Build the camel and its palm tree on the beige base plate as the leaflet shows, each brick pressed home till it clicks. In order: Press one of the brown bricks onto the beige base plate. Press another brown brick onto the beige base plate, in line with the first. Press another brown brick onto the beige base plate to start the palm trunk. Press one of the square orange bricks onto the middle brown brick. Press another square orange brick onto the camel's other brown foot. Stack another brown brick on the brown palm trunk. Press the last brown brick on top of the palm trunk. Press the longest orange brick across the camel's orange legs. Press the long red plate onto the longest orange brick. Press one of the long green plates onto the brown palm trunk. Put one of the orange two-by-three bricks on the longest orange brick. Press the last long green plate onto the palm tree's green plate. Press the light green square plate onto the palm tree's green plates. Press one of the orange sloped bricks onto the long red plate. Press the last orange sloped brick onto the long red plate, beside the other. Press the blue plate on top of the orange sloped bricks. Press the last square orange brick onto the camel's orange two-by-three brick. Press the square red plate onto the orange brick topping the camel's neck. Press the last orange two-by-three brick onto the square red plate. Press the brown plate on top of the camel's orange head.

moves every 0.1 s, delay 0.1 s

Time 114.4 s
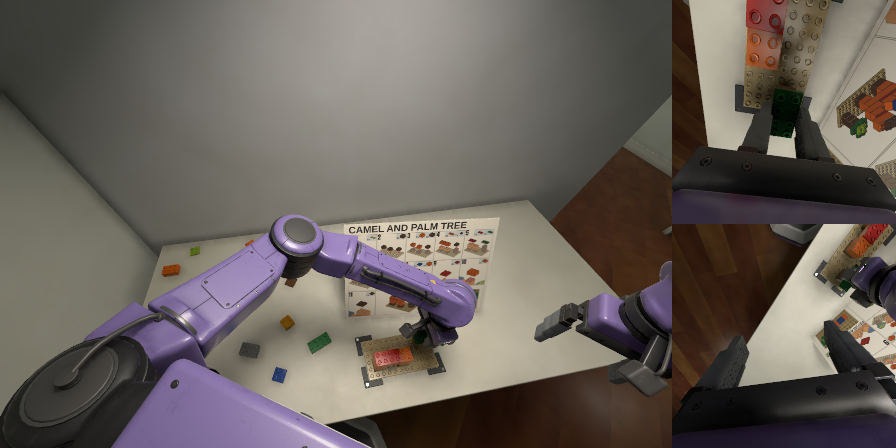C550 R602618279500600500419500558094e633564201 L562680304500600500482500598031e484595317

L500500500500500500518
hold
hold
hold
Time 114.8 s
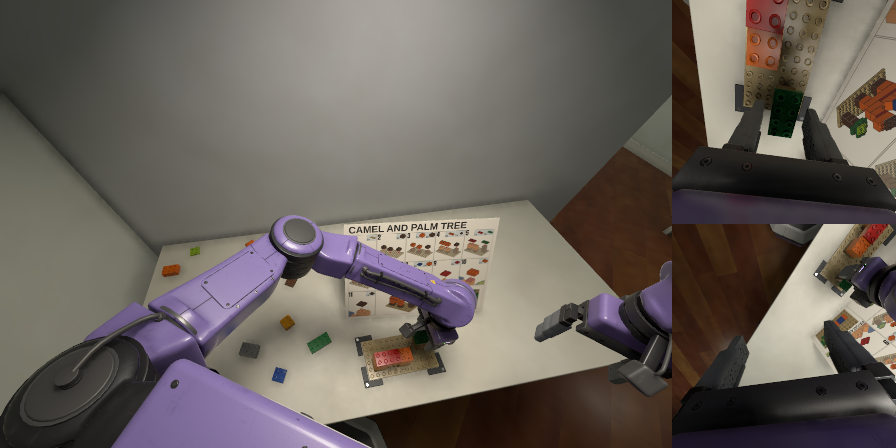C550 R602618279500600500419500558094e633564201 L562680304500600500482500598049e484595317

L500495500
L500484500
L493476498499498501500
L480473493499495503500e485480513
L463479488499491505500e477483516
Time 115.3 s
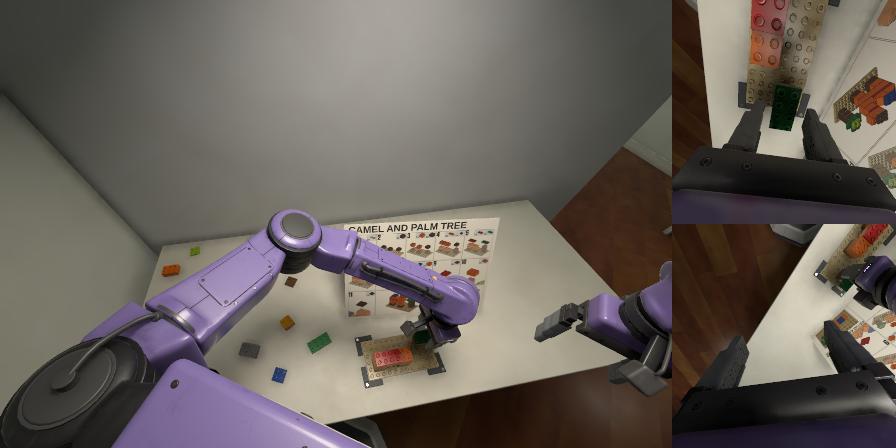C550 R602618279500600500419500558094e633564201 L560674304499600500481500598049e482591319

L448488482498488507500
L438496479497486508500
L433502477497485509500e467488515
L432503477497485509500e466491513
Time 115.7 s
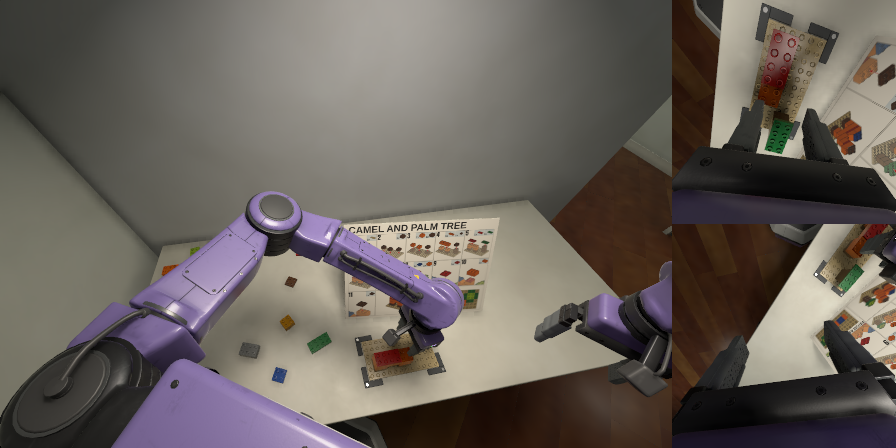C550 R602618279500600500419500558094e633564201 L542671297493600497467500594049e472586325

L432505476496484510500e466493511
L432506476495484509500e463493510
L432506475495484509500e463495508
L432507475495485509500e462498506
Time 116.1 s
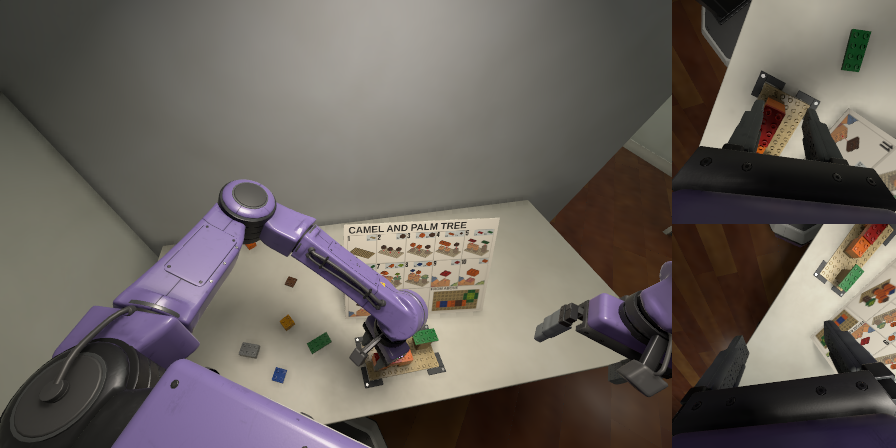C550 R602618279500600500419500558094e633564201 L520672290484598491450500587049e460584328

L432507475495485509500e460501504
L433508475494484508500
L434509475494484508500
L434509475493484507500e451502497
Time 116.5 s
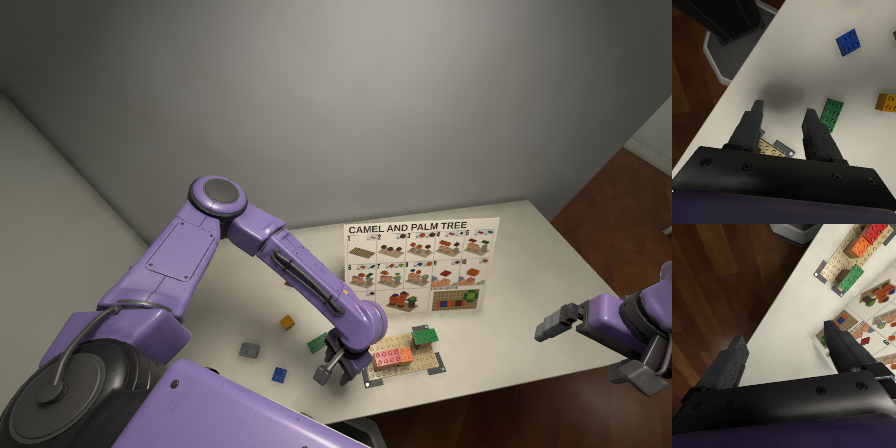C550 R602617279500600500419500558094e633564201 L501674283479596483438500578049e449583329

L434510475493485507500e446506493
L434510475493485507500e442507489
L435511475493485507500e441506485
L436511475493485507500e438504480
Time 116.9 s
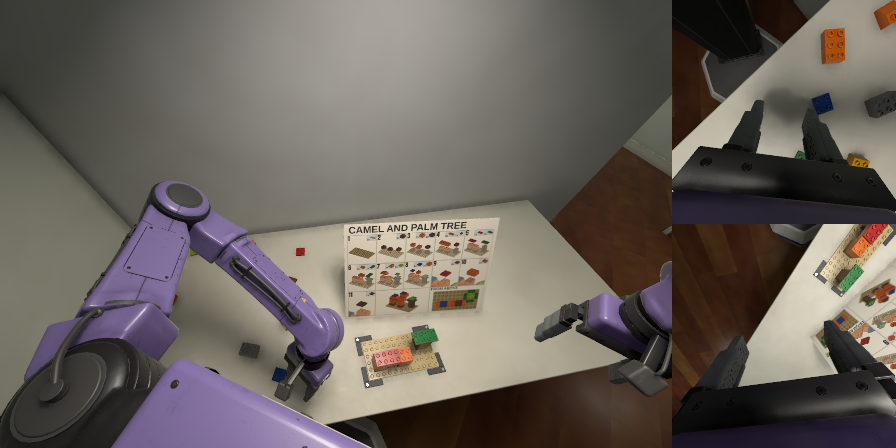C550 R602618279500600500419500558094e633564201 L476678274475592471424500565049e427585326

L437512475493485506500
L441513477493486505500
L448514479494488504500
L460514484495490503500
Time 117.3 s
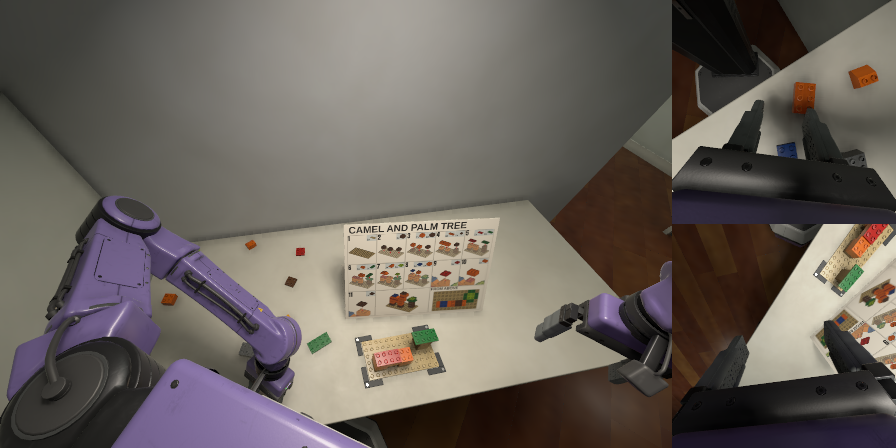C550 R602618279500600500419500558094e633564201 L457682266476588459414500551049e407586317

L474515490497494503500
L486513495
hold
hold
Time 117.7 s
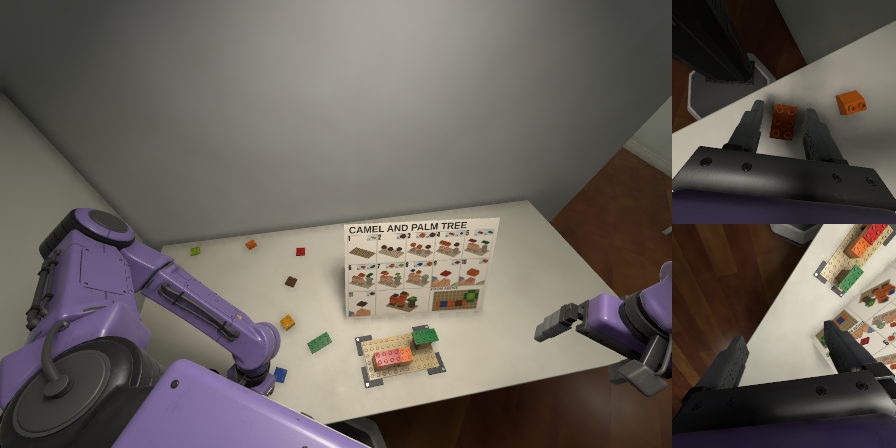C550 R602618279500600500419500558094e633564201 L450687263476586456411500546049e402587313

hold
hold
L500506501
L499512502500499499500e500507498
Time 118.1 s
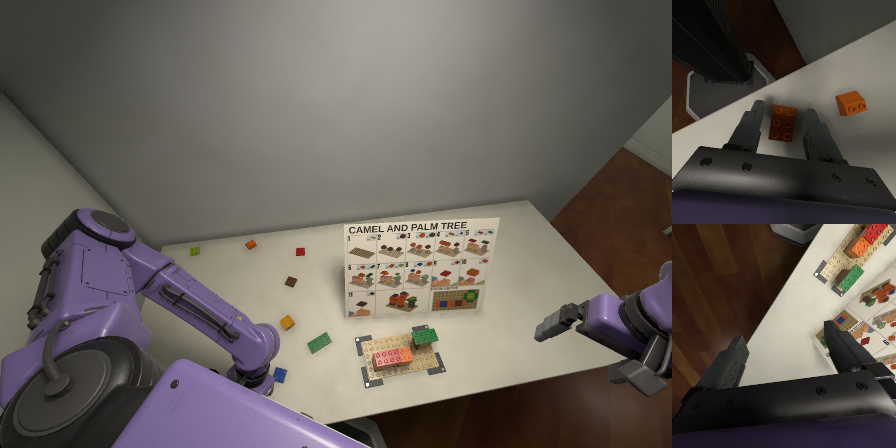C550 R602618279500600500419500558094e633564201 L450687263476586456411499547049e403587313

L499516502
L499515501
L500510501
hold
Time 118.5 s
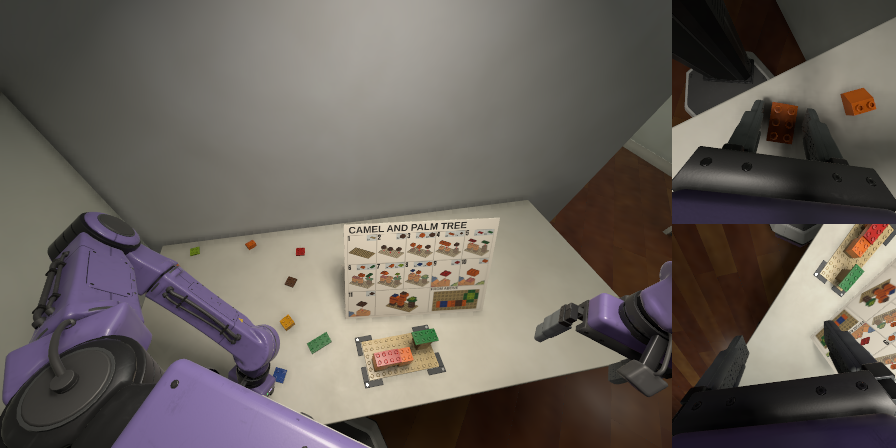C550 R602618279500600500419500558094e633564201 L450692264477587455411500546049e404590313

hold
hold
hold
L500500500500500500460
L500500500500500500460
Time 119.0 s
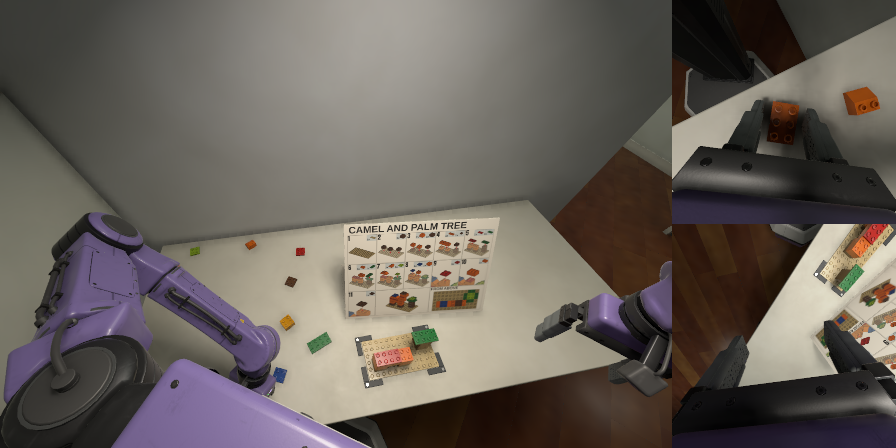C550 R602618279500600500419500558094e633564201 L450692264477587455411500546045e404590313

L500500500500500500460
L500500500500500500490
L500499500500501500490
L504492501500502500490
L511484503500503500500
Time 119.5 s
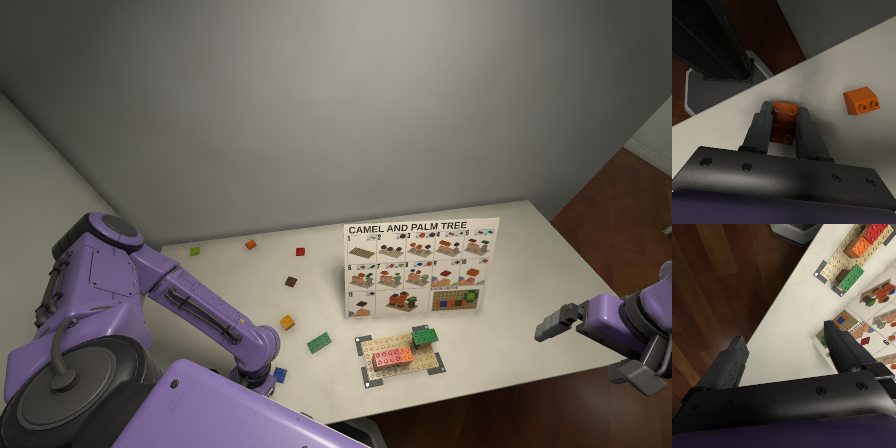C550 R602618279500600500419500558094e633564201 L450692264477587456411500546030e404590314

L526479507500507500500
L539479510500510500500e542498526
L552481512500514501500e561501533
L559482512500515500500e569501530
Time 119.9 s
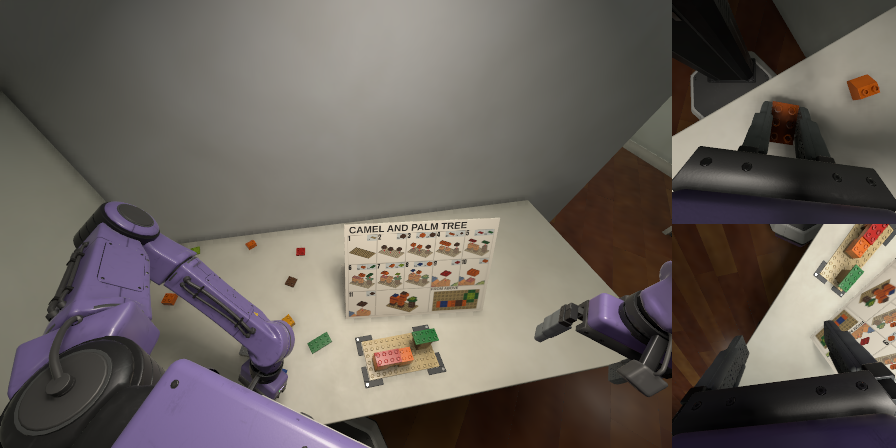C550 R602617279500600500419500558094e633564201 L461685267473587458416500555030e415588321

L563482510500516500500e573501525
L564483509500516500500e574499518
L564484507500516500500e574499511
L565485506499517499500e572498505
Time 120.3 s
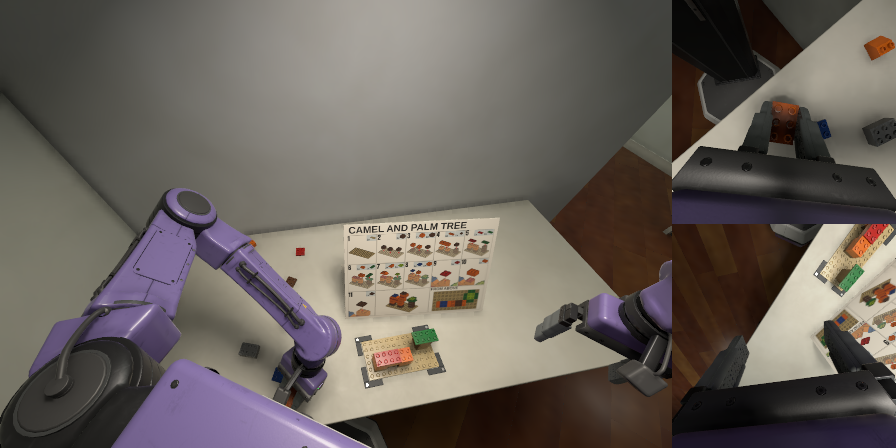C550 R602618279500600500419500558094e633564201 L481680270465586464428499569030e440589328

L565486505499517499500e569498499
L566486505499517499500e566498494
L566487506500516500500e564498489
L565488507500516500500e560499485
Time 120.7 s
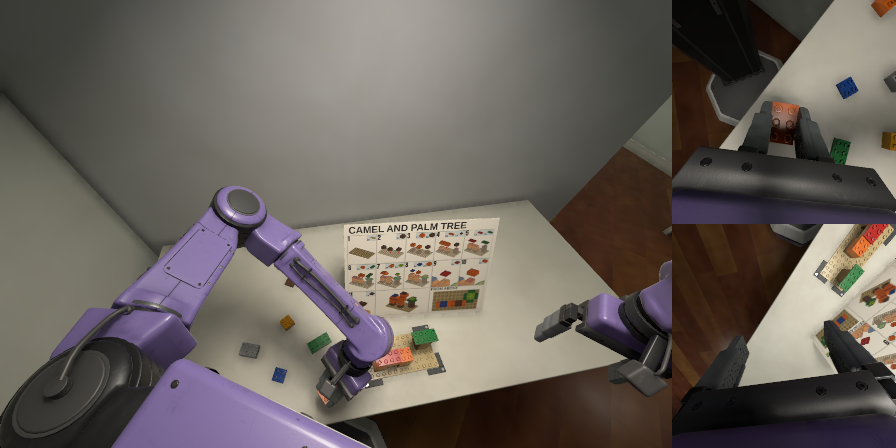C550 R602618279500600500419500558094e633564201 L500676272459586470441500581030e457588328

L565489510501516499500e557499481
L564489514500517499500e553500478
L563490519500517499500e549500476
L561492525500517499500e545503474
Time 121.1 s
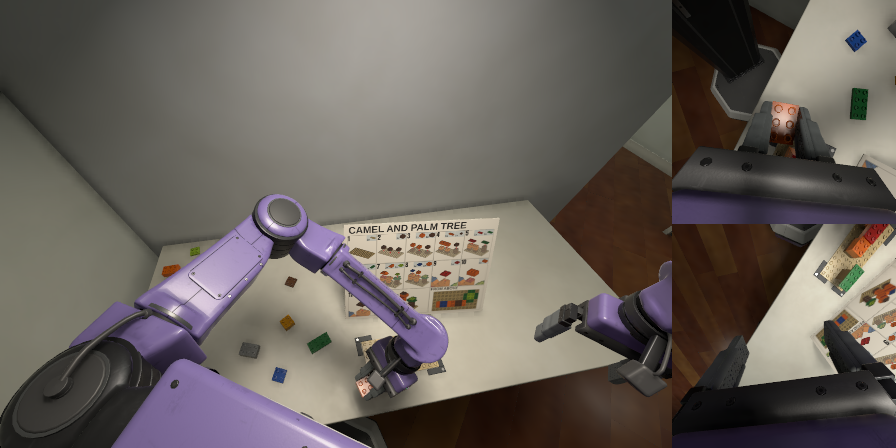C550 R602618279500600500419500558094e633564201 L521672276454586478457500590030e477588322

L559494533501517499500e540502473
L554496539501516499500e537506472
L544500540501514499500e531508474
L533506536501511499500e521511478
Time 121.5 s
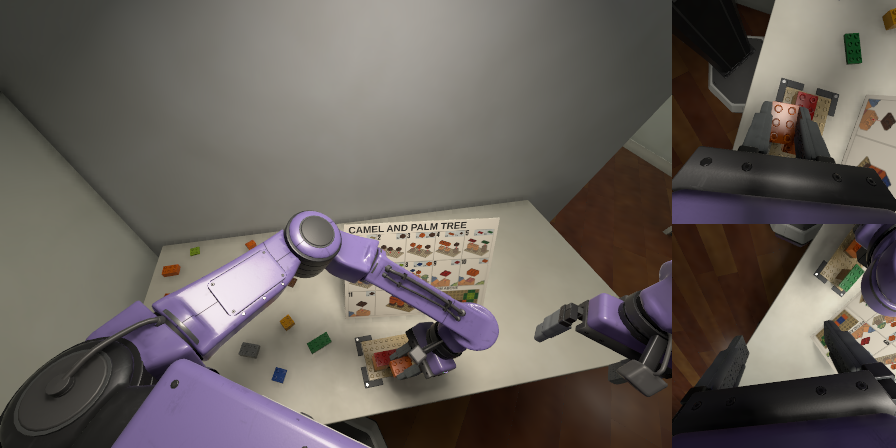C550 R602618279500600500419500558094e633564201 L543670287451586487477501597030e494589311

L519512525
L508516514
L501514506
hold
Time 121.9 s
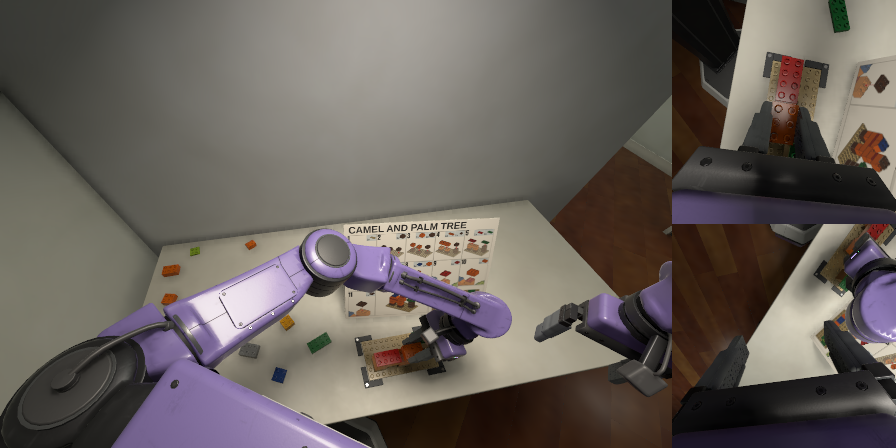C550 R602618279500600500419500558094e633564201 L548674293451587491482501598030e498593306

L499503501
hold
hold
L498500500500500501500
L497500500500500502500
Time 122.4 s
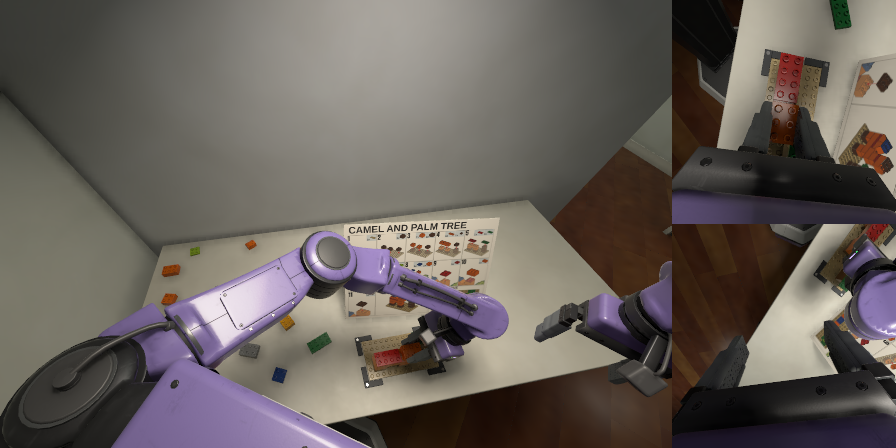C550 R602618279500600500419500558094e633564201 L547674294451587491482500598030e498593306

L497501500
L498503500
L499505500
L499506500
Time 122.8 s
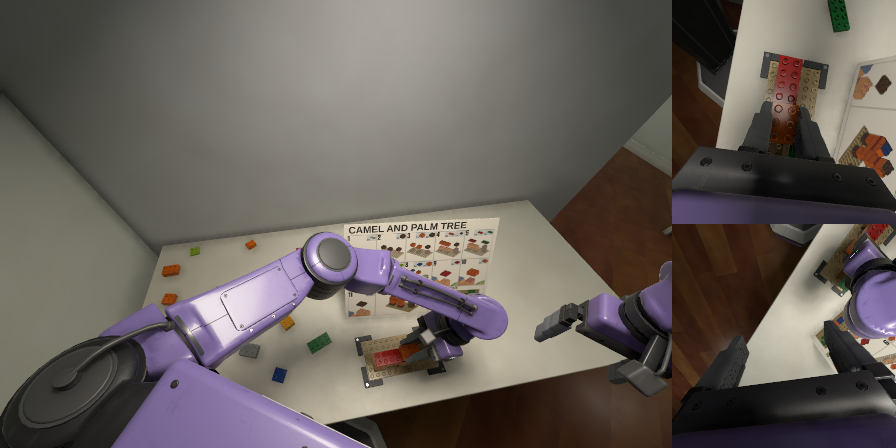C550 R602618279500600500419500558094e633564201 L547675294450586491482500598030e498594306

L500509500
L500511500
L500511500
L500508500
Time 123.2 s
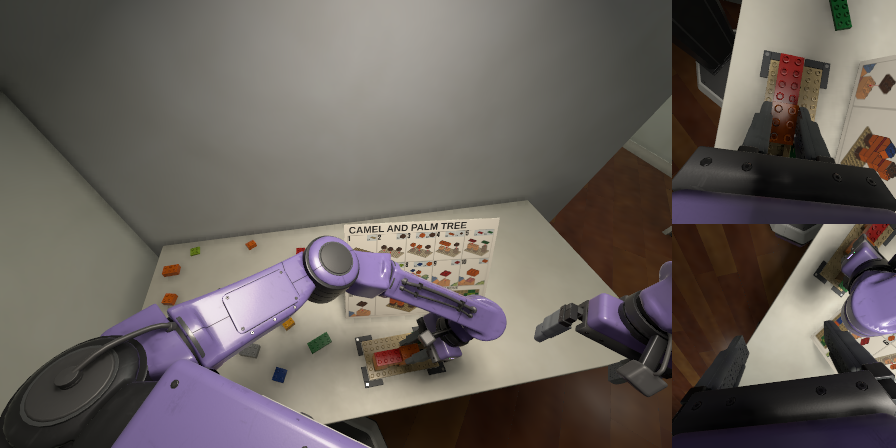C550 R602618279500600500419500558094e634564201 L547677294449586491482500598030e499595305

L500505500
L500501500
hold
hold
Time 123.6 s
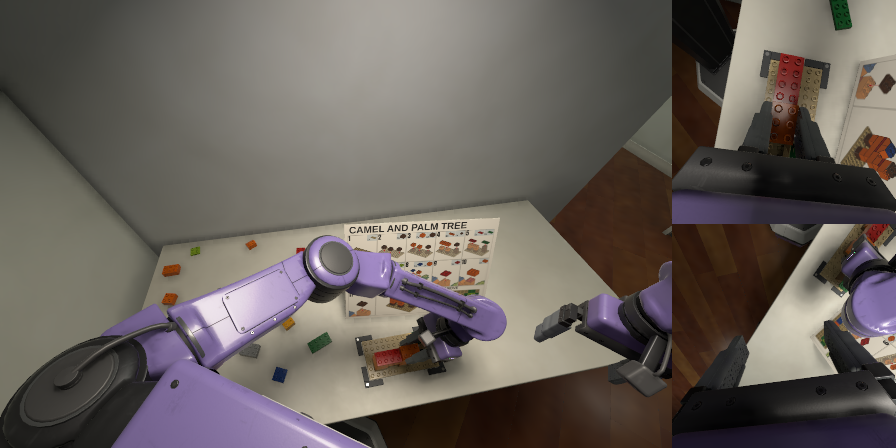C550 R602618279500600500419500558094e633564201 L547676294450586491482500598030e498594305

hold
hold
R500500500500500500486 L500501500500500500518
hold
hold
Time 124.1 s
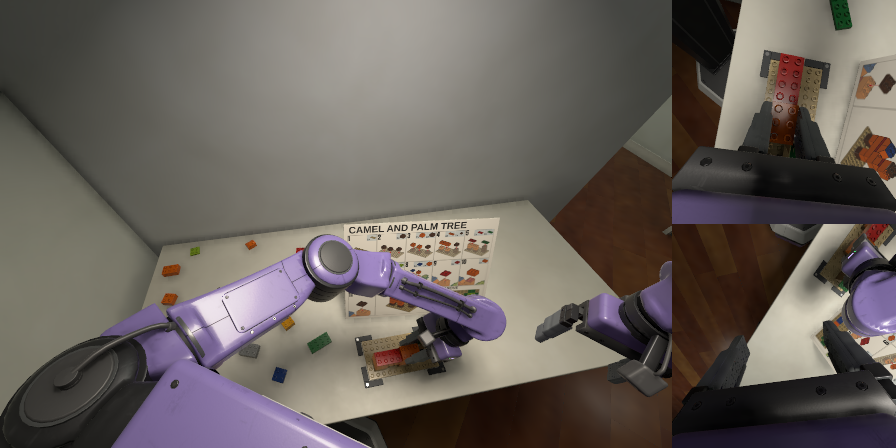C550 R602618279500600500419500558080e633564201 L547677294450586491482500598049e498595305

hold
R495500501500502500500 L499493500
R488502503500506500500 L499482500e496491507
R479505505500511500500 L494473503500498499500e490483516
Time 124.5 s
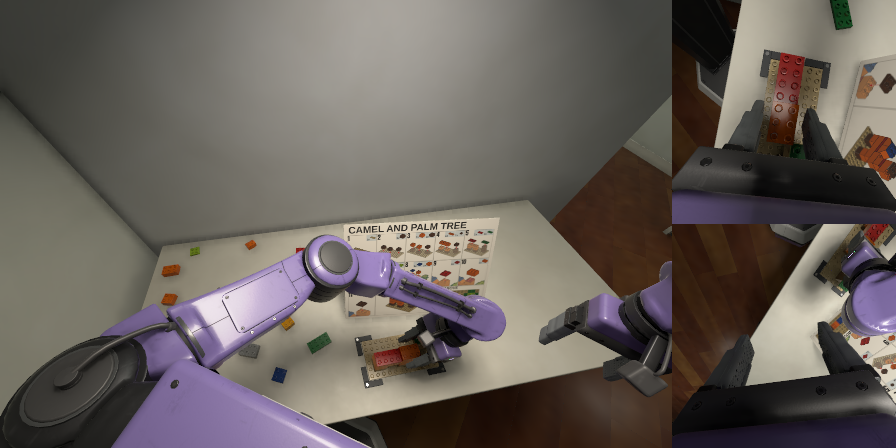C550 R601618279500600500419500558080e633564201 L547677294450586491482500598048e498594305

R470511507500515500500 L484469508500495498500e477478527
R462516509500519500500 L469475515501491496500e463477537
R456521511500522500500 L454485522501487495500e445480543
R452523512500524500500 L443495528502483494500e432485543
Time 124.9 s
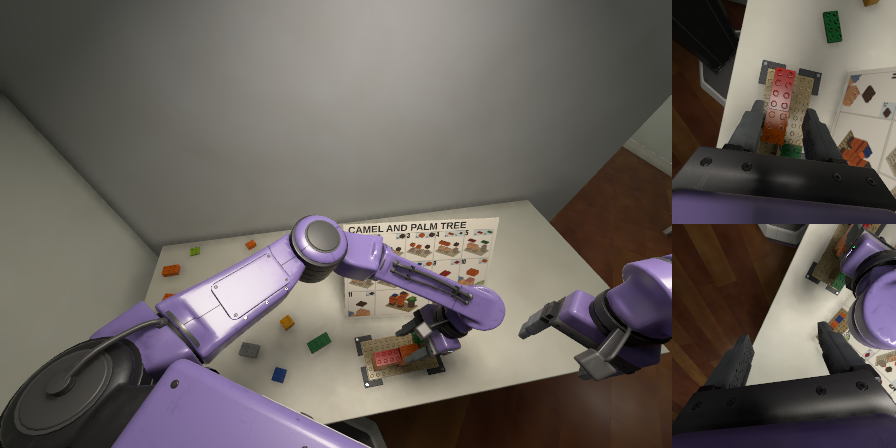C550 R591621281501600500431501572080e632556211 L541667297453587489477499597048e487586317

R451525512500524501500 L437501530502481494500e424489538
R451526511500524501500 L436503531502481493500e419491531
R451527511501524501500 L436504531502481494500e419493522
R452528511501525501500 L437504531503481494500e417493514
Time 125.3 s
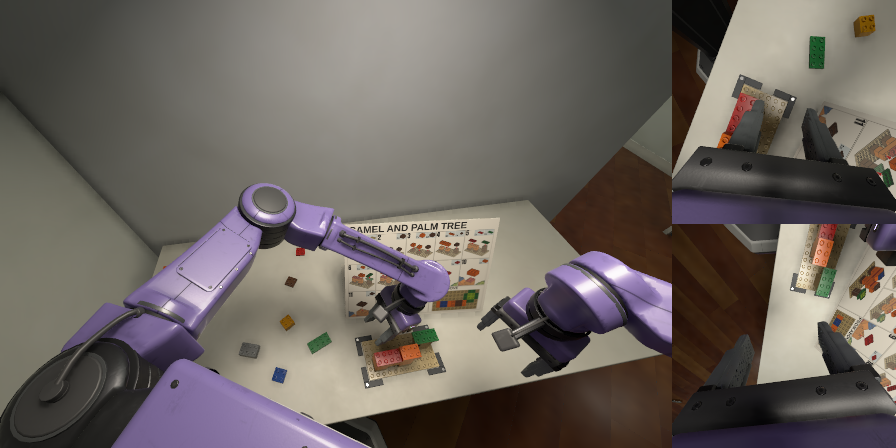C550 R576629285501600499453501588080e629550228 L521666306463591483457500590048e462583328

R451528511501525501500 L437505531503481494500e420494506
R451528511501525501500 L437506531504481494500e419496498
R451529511501524501500 L437506532504481495500e421497491
R451528512501524501500 L437506532505481495500e424498484
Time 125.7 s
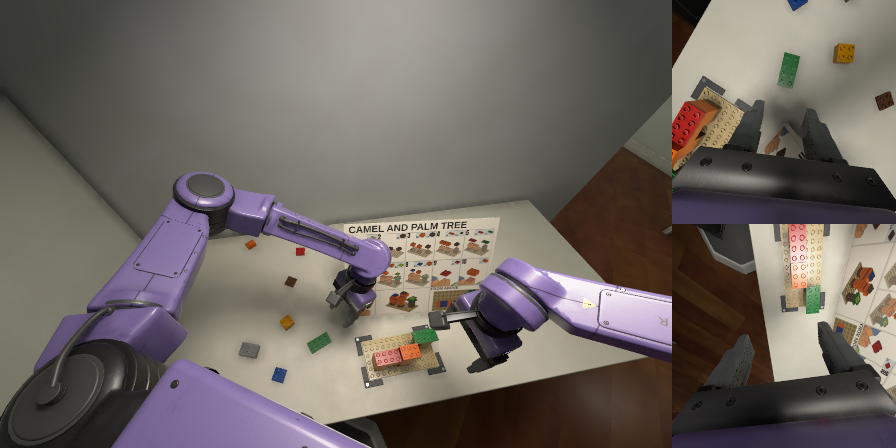C550 R562637288501600499476501597080e624550242 L503668315473594480441500581048e442581329

R451530511500524501500 L437506532505481495500e427497478
R452529512500525501500 L437506532506482495500e432497473
R452530511501525501500 L437506532506482496500e437497469
R452530512501525500500 L437507532506482496500e444500466
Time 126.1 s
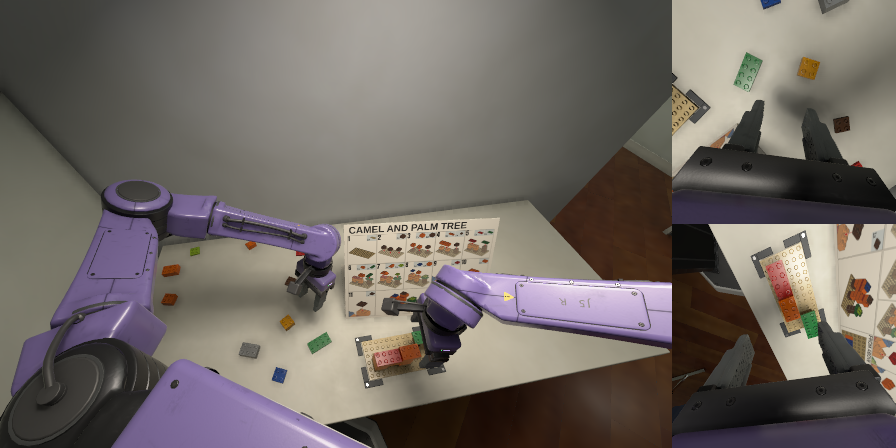C550 R544648292500600499507501600080e612557264 L480670327485597481423501564048e412581320

R452531511501524500500 L437507532506481497500e449500464
R452531512501524500500 L437508533507481497500
R452531512501524501500 L436508534507481497500
R452531512501525501500 L437508534507481497500
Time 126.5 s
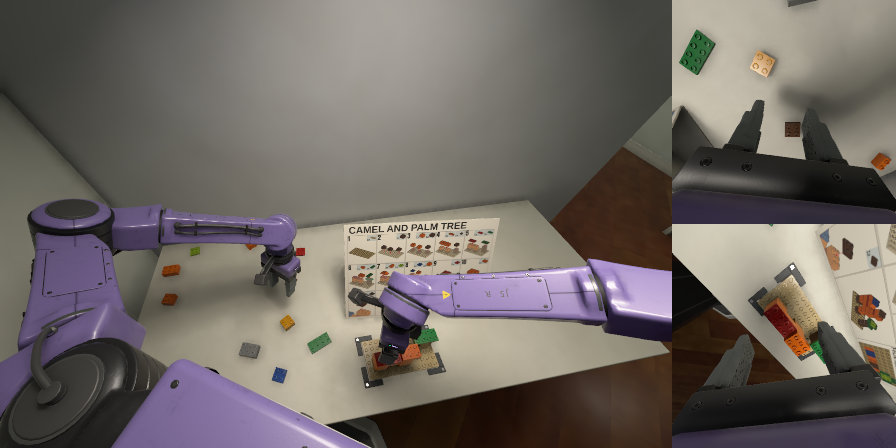C550 R529659296501600499534500594080e599567276 L459673338493599485411500546048e396581308

R452532512501525501500 L437507533507481498500
R453533511501525500500 L436508533507482498500
R452533512501524500500 L436508533508482499500
R452534512501524500500 L436508533508482499500
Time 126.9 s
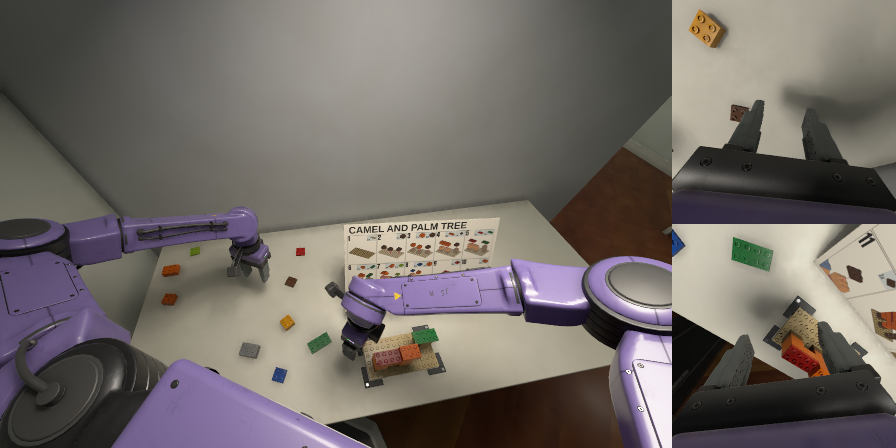C550 R513669300500600499559500581080e584578283 L438675349498600492403500526048e388580299

R452535512501524500500 L436508533508481499500
R455534511501523500500 L436509533508481499500
R461532510501521501500 L435509534508481500500
R470528508501516501500 L435509534508482501500
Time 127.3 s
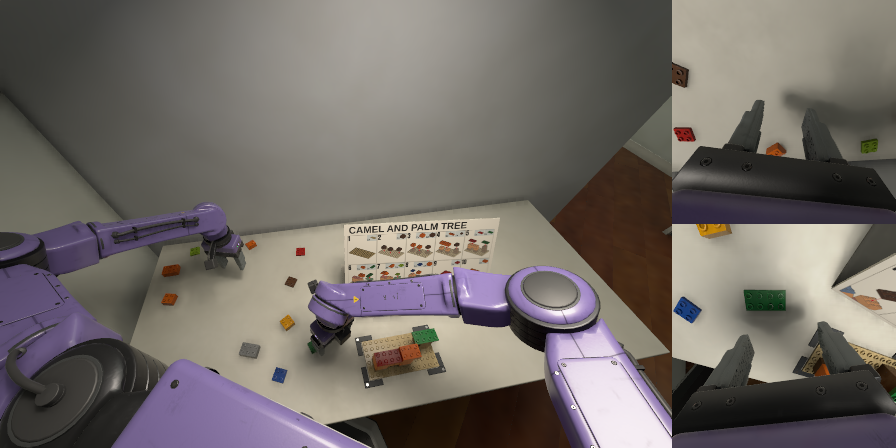C550 R497681303501600499578500562080e569590285 L417678360501600500400501505048e385580295

R481524506501511501500 L436509534508482501500
R490518503 L436510533508482501500
L436511533508481502500e509508511
L440511531508482502500
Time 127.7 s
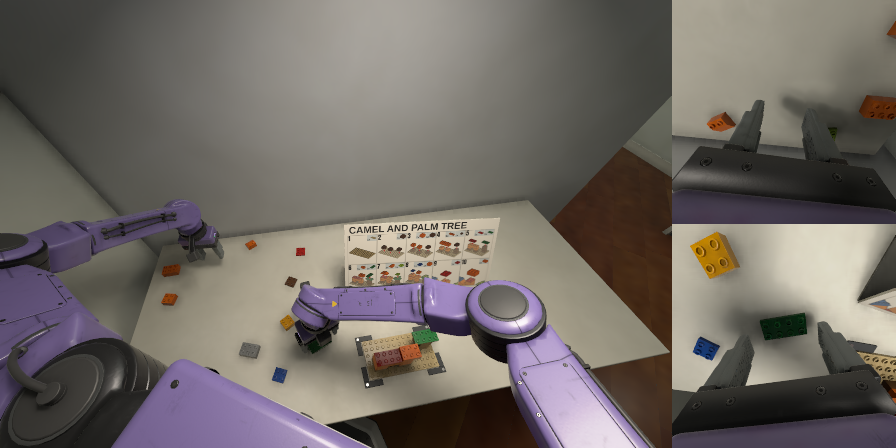C550 R491688305500600500585500552080e563596283 L396682371499600509401500484048e387581297

L447512528507484502500
R500500501 L460512522505488502500
L474513515504493502500
L486512508502496501500
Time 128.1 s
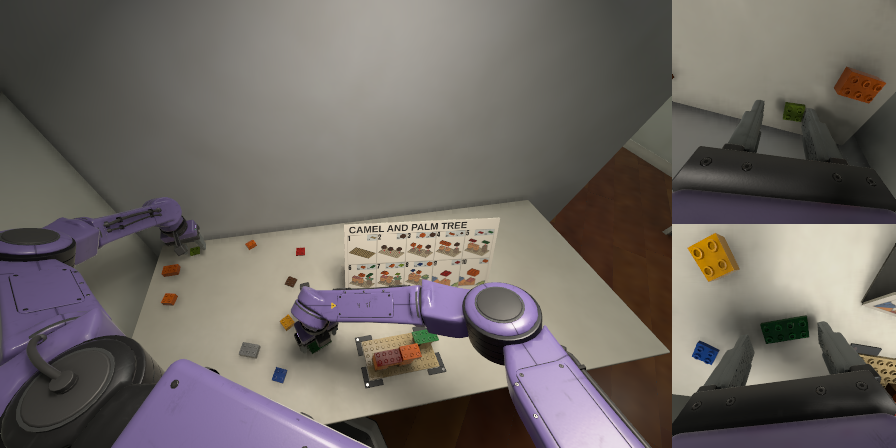C550 R491688305500600500585500552080e563595283 L378685379495599515406500467048e392585303

hold
hold
hold
L501500500
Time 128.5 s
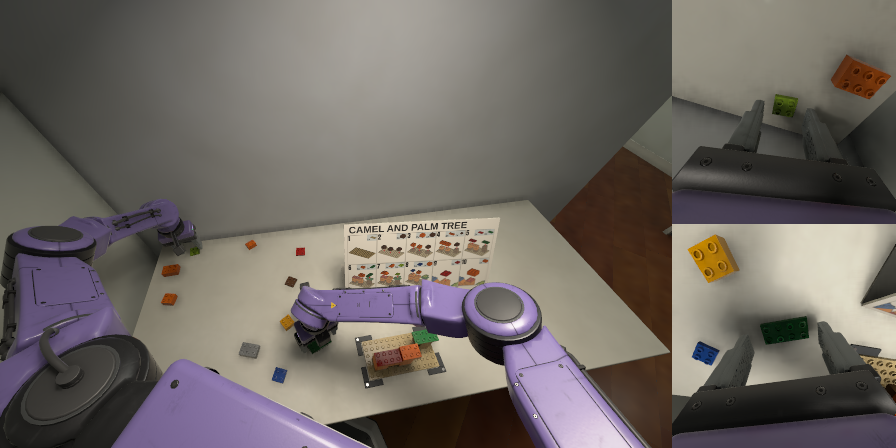C550 R491689305500600500585500552080e563596283 L376688381494599516406500465048e393586304

hold
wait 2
R501509498
R502517498500501499500
R503522498
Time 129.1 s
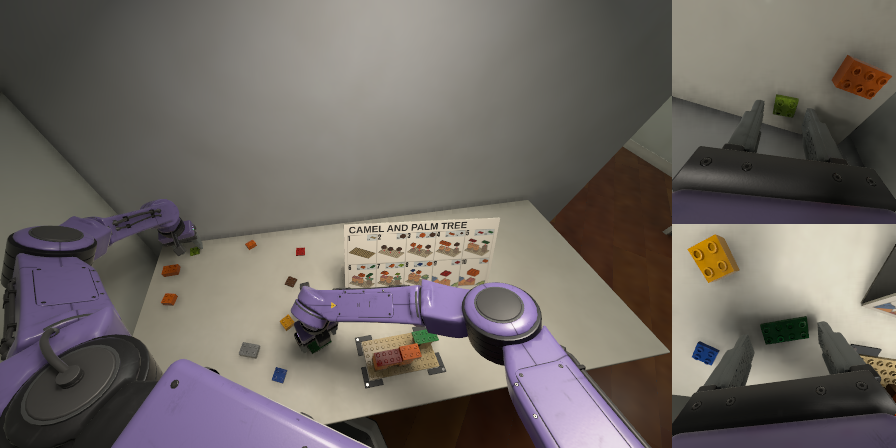C550 R491690305500600500585500552080e562597283 L376688381494598516406500465048e393586304

R502518499
R501511499500500500500
hold
R500501500
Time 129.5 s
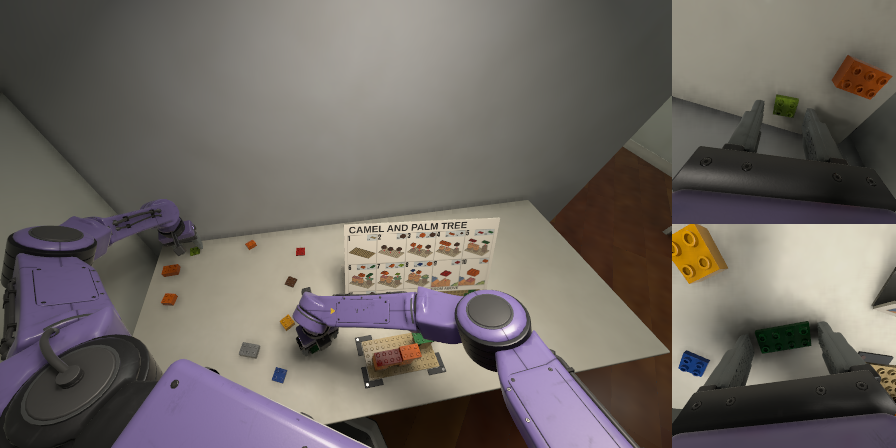C550 R491695305501600500586500551080e561600282 L376688381494598516406500465048e393586304

hold
hold
R500500500500500500460
R500500500500500500460
R500500500500500500460
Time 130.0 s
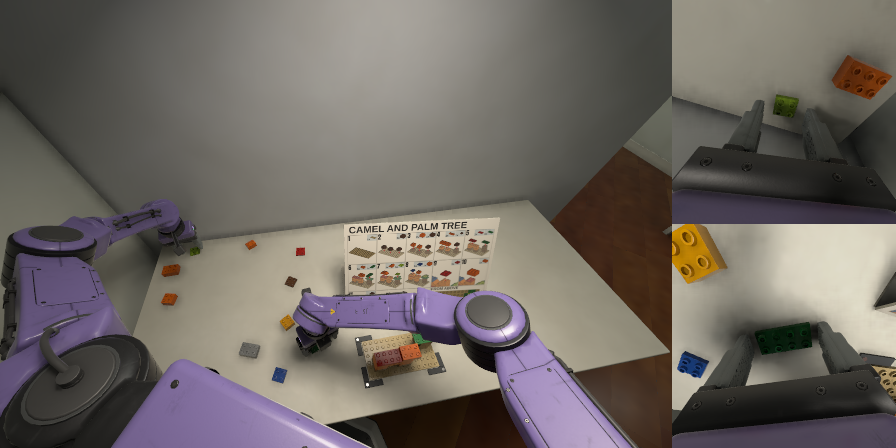C550 R491695305500600500586500552063e561600282 L376688381494598516406500465048e393586304

R501500500500500500490
R502494500500499500490
R506484500500497500490
R514474500500493500500
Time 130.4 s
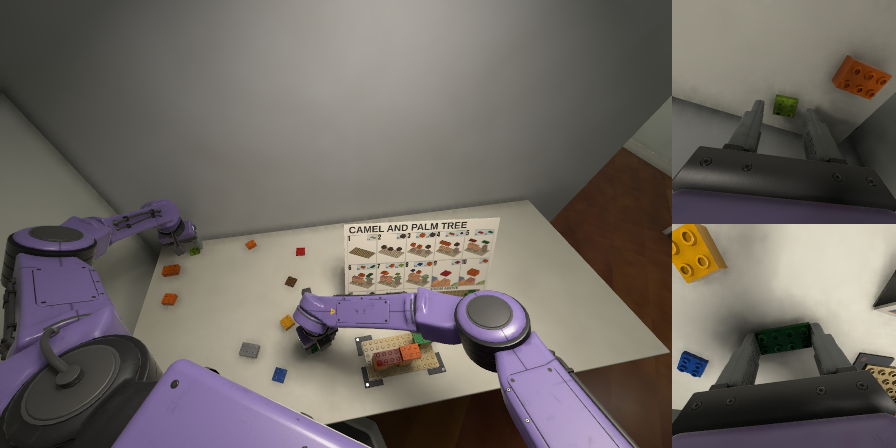C550 R491695305500600500585500552063e561600282 L376688381494598516406500465048e393586304

R526469499500488500500
R537469499499482500500
R545471499499478500500
R549473499499476500500
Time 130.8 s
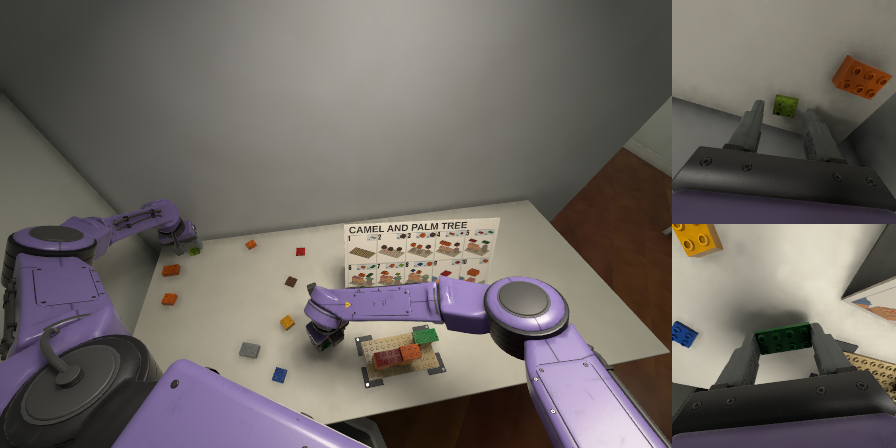C550 R502684305500600500575500566063e573589284 L376688381494599516406500465048e393586304

R550475499499476500500
R551477499499476500500
R551480500499475500500
R551482499500475499500
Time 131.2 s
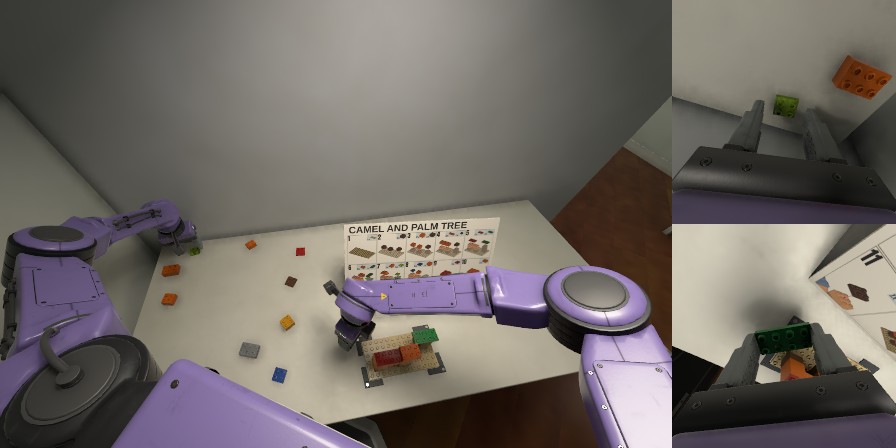C550 R518676305500600500554500584063e588580281 L376688381494599516406500465048e393586304

R551483499500475499500
R550484499500475499500
R551486499499475500500
R551488500499475500500
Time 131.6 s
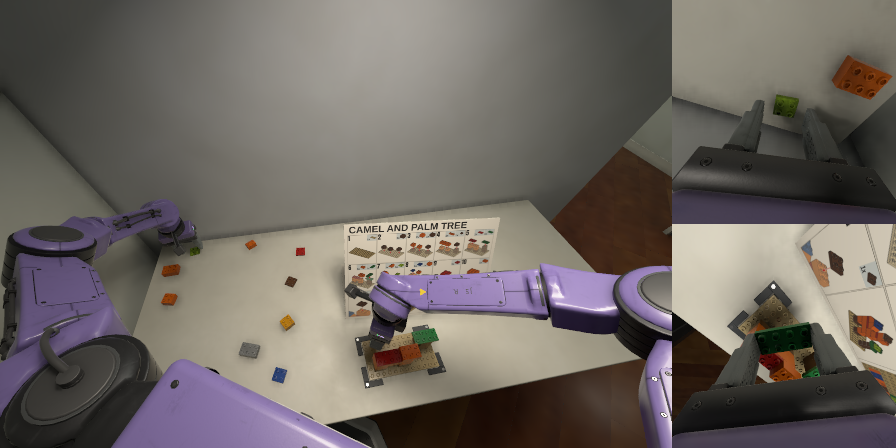C550 R533671304500600501531499595063e597573277 L376688381494599516406500465048e393586304

R551490499499476500500
R551493499500476500500
R550496499500476500500
R545503500500478499500
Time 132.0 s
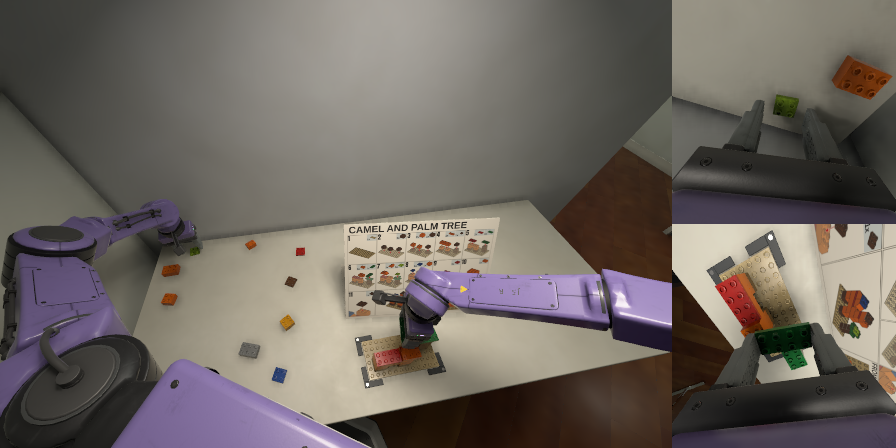C550 R551668304500600500500500600063e611566267 L376688381494598516406500465048e393586304

R537512500500482499500
R525520499500488499500
R514523500500493500500
R505518500
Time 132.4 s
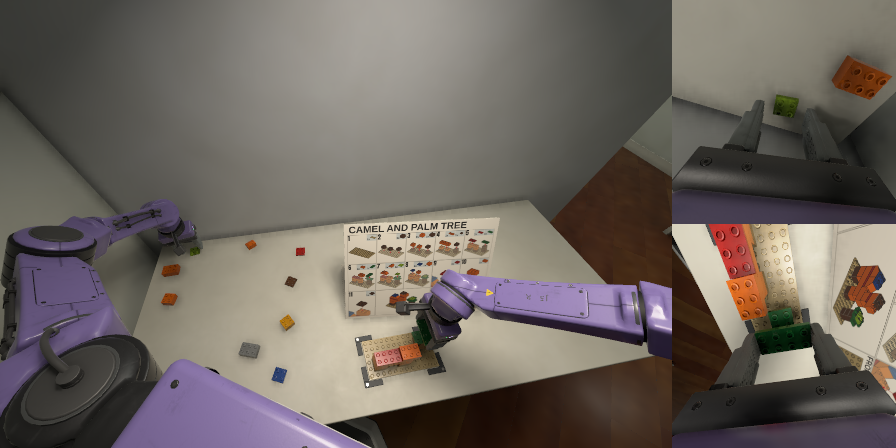C550 R561673304500600500483500599063e614567263 L376688381494598516406500465048e393586304

R501511500
hold
hold
hold
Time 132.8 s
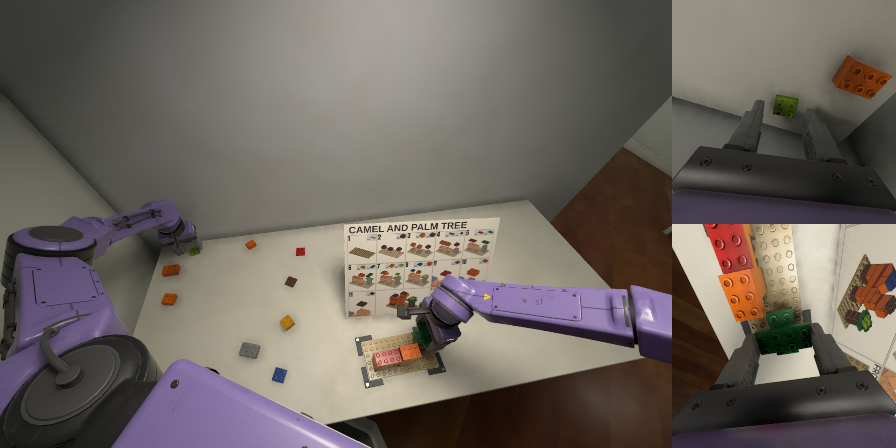C550 R562676304500600500482500598063e614569264 L376688381494598516406500465048e393586304

R500502500 L497500505500501500500
R500503500 L495502510
R500505500 L494509510
R500506500 L497517506500501500500
R500509500 L499520502
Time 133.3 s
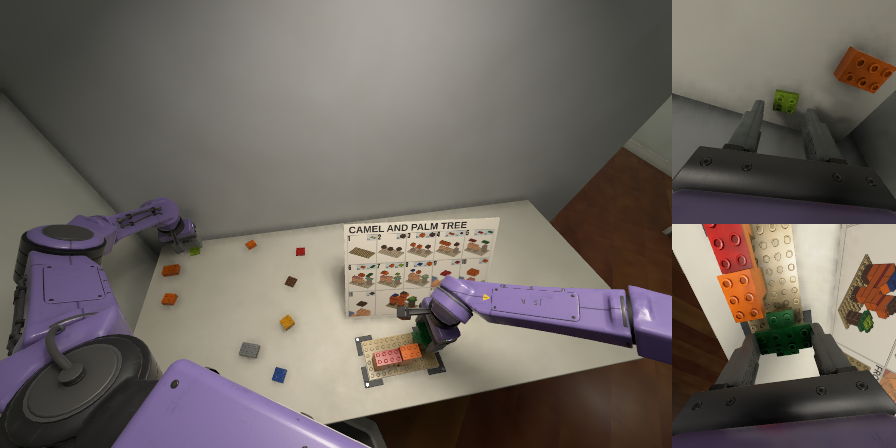C550 R562676304500600500482500598063e614569264 L375689383494599516406500466048e396588306

R500511500 L500517500
R500511500 L500511500
R500508500
R500504500
